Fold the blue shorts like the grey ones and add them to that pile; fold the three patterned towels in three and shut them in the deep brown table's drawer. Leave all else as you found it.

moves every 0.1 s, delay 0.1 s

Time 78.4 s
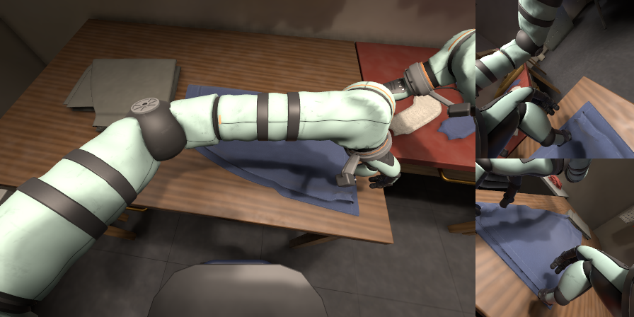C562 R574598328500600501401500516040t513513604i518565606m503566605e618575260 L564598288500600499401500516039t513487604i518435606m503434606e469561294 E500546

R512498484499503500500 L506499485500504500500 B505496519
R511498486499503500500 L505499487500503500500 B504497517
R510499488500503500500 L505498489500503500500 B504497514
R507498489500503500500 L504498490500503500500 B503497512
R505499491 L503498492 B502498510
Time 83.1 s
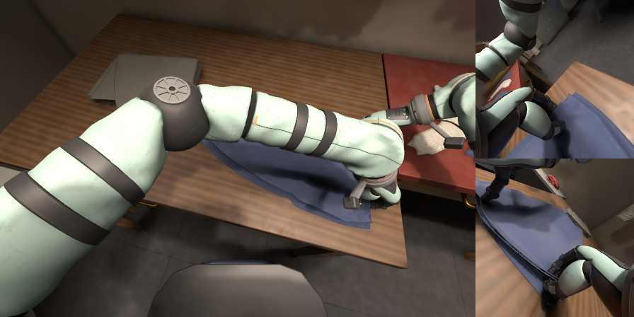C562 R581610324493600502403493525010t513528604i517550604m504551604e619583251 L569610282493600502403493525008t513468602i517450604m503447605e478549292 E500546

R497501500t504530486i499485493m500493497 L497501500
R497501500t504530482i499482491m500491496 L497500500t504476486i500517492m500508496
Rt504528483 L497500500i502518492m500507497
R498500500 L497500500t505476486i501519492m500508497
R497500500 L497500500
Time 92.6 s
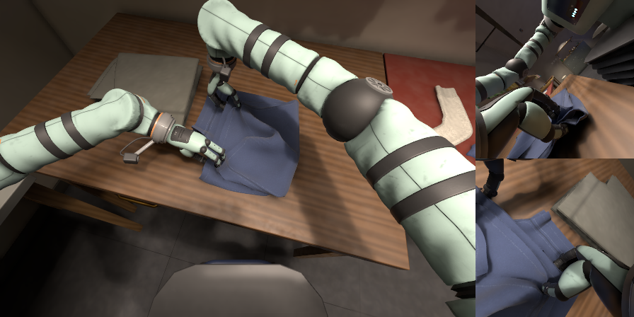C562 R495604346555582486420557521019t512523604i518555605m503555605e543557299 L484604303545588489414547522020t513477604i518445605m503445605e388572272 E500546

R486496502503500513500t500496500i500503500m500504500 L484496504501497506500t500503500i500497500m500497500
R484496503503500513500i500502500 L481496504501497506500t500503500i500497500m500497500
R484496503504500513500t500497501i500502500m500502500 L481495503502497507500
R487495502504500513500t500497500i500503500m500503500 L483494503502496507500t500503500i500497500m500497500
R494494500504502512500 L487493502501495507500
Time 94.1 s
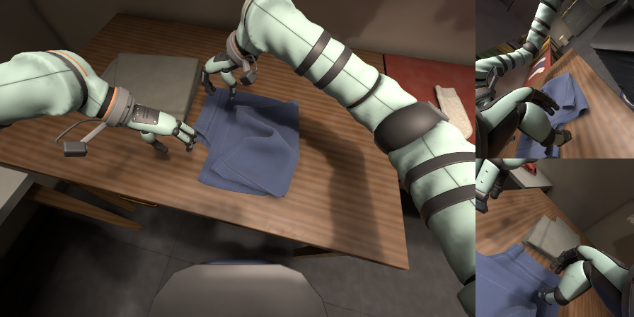C562 R489589343502600500408502540039t513513604i518565605m503565605e569566298 L467589304510599501401510492039t512486604i518435605m503435605e377544267 E500546

R502497499500501500500
L501498499500500500500
hold
R501498498
hold
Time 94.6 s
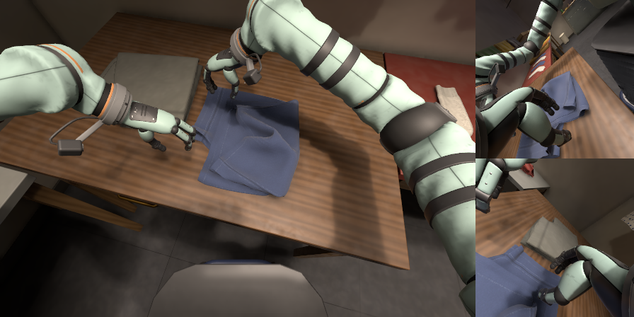C562 R490588342501600500409501542039t513513604i518565605m503565605e571566297 L467588304509600501401509491039t512486604i518435605m503435605e377541267 E500546

Rt500501500i499499500m500499500 L502499499t500499500
R501499499 L505499501500499501500m500501500
R501500499500502500500t500503500i500498500m500497500 L509499503500498501500t500498500i499502500m500502500
R501502499500504501500t500508499i500495499m500497499 L515500506500497502500t500495500i499503500m500501500
R502504499500504501500t500502500i500498500m500498500 L520501508500496502500t501486497i499509499m501504499
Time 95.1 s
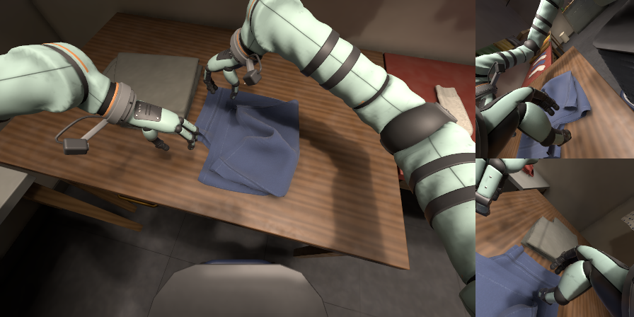C562 R490588342501600500410501543037t513514604i517564605m503564605e571566297 L469588305508600501401508489038t513486604i518435605m503435605e378542269 E500546

R502504499500504500500t500504500i500497500m500498500 L521503508500495502500t500497500i500503500m500503500
R502505499500505500500t501513497i500491498m500495499 L521504507500495502500t501493499i500505500m500504500
R502506498500505500500t500502500i500497500m500496500 L520504506500495502500t500503502i500500501m500500501
R502506498500505500500t500506499i500496499 L519505505500495503500t500499501i500503501m500504501
R502506498500505500500t499496502i500502502 L519506505500495502500i500501500m500501500
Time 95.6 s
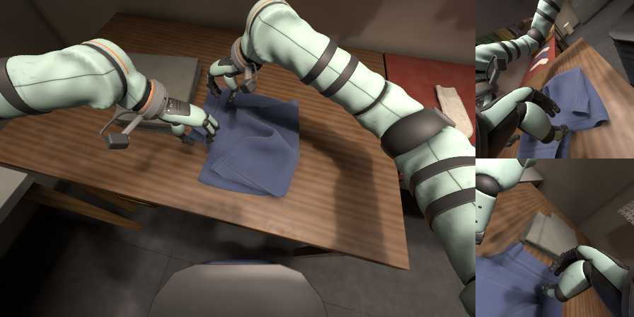C562 R490591341500600500414500551020t513525603i518556604m503559604e572568296 L479590309504600500402504480024t513477604i517442605m503439605e387544279 E500546

R502507498500504500500t500500501i500500501 L519507503500495502500t501488497i500508498m500505499
R502507499501504500500t501511497i500492498m500495498 L519508502501495502500t500498500i500503500m500504500
R502508499501505500500t500502500i500496500m500495500 L519509501501495501500t500493498i500505499m500503499
R502509500500505500500t500502500i500498500m500499500 L519510500500495500500t499503501i500499501m500501500
R502510500500505500500t500506499i500496499m500499500 L518512499500496500500t500499500i500501500m500501500
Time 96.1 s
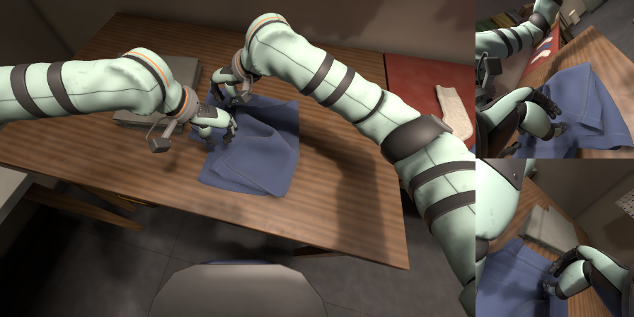C562 R491596341500600500419500558012t513529603i518552604m503555604e573571295 L489595312500600500404500471014t513473604i517447605m503444605e396547287 E500546

R502511499500504500500t500498501i500500501m500499500 L512514499501496500500t501489497i500507498m500504499
R501513499500503500500t500504499i500496499m500498500 L507514499501497500500t500501501i500501501m500503501
R500514499t501514494i499489496m500493498 L503512499t501491497i500506498m500503499
R500514499t500499501i500500499m500501501 L501511499500499499500t499507502i500496501m500500501
R501511499t499494502i500505502m500500501 L500509499
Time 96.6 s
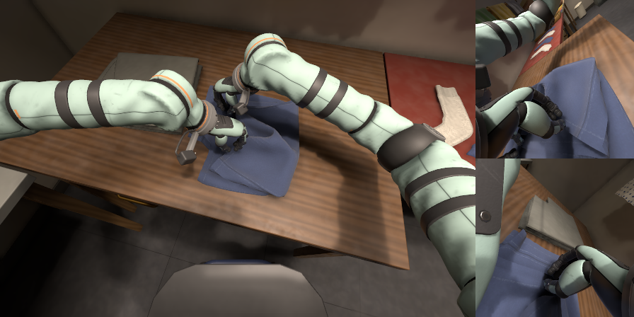C562 R491604342500600500423500563005t513532602i517548604m503553604e573575293 L495603312500600500406499466007t513469603i517450605m503447605e402553290 E500546

R501507499 L500506498
R501503499
hold
Rt500498500
hold
R500499499
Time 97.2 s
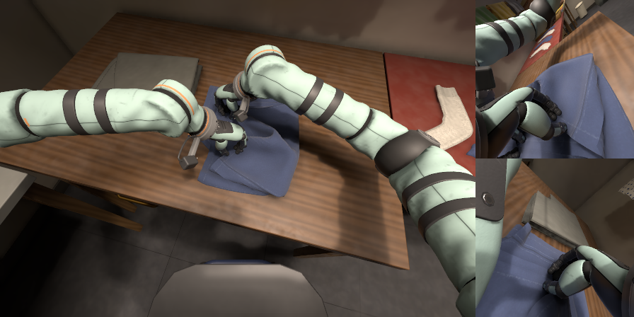C562 R492608342500600500423500563013t512527604i517552606m503553605e573577292 L495607312500600500406500465014t513474604i517447605m503447605e402555290 E500546

Rt501498501
R500499499
R499499499i501500499
hold
R500499499
Ri500501500
hold
Ri500501501 L500499499500500501500
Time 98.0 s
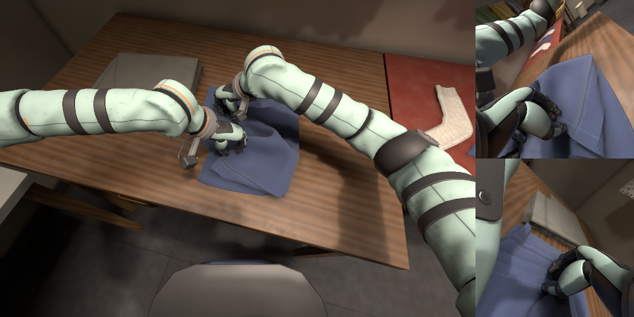C562 R491608342500600500423500563014t513525605i518552605m503552605e573577292 L495607312500600500406500465014t513474604i517447605m503447605e402555290 E500546

R500499499 L500499499499500503500
R500500499i500501501 L501499499498500505500
Rt500500499 L502498500498500507500
R500500499 L501498499498500508500
L500499498497500508500
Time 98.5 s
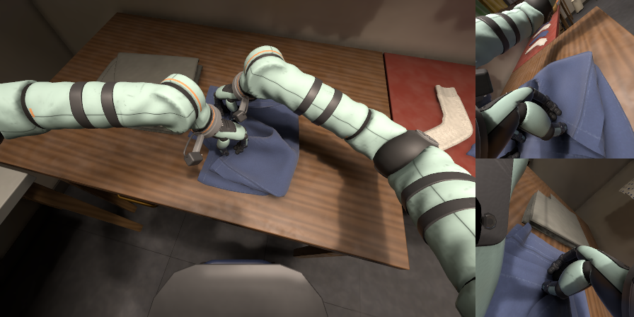C562 R491608342500600500423500563014t513525605i518552605m503552605e573577292 L495607312492600497407491465014t513474604i517447605m503447605e405553292 E500546

R500500499t501501500 L500499498497500506500
Ri499502500 L499498497499500504500
L497499495
L495499493
R500500499 L494499491
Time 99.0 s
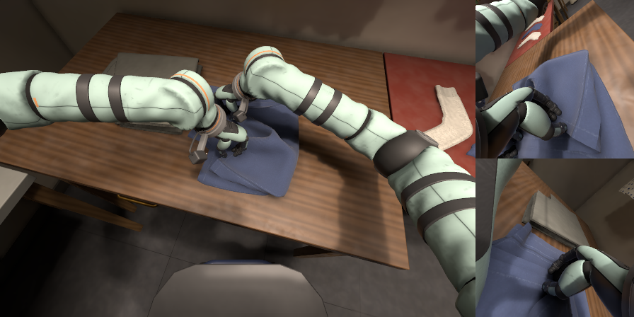C562 R491608342500600500423500563014t513526604i517553605m503552605e573577292 L494607310484598494408483465014t513474604i517447605m503447605e408550294 E500546

L494500489
Rm501501500 L493500488
Ri501501500 L493500488
L494499490
L496499493
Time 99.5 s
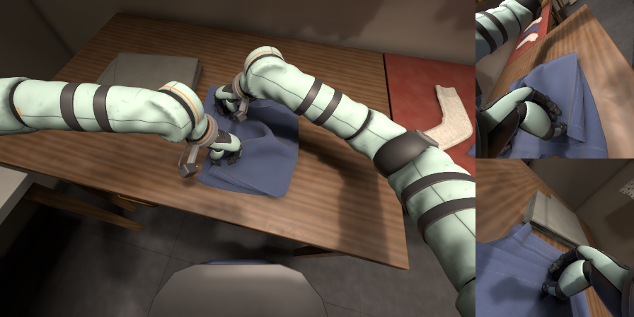C562 R491609342500600500423500563014t513526604i517553605m504553605e573578292 L490607305484599494408483465014t513474604i517447605m503447605e404550292 E500546

L498499495
Rt501504499i500499500m499499500
Rt501510497i500495498m499497499
Rt501515495i499491497m500496498 L500499499
hold
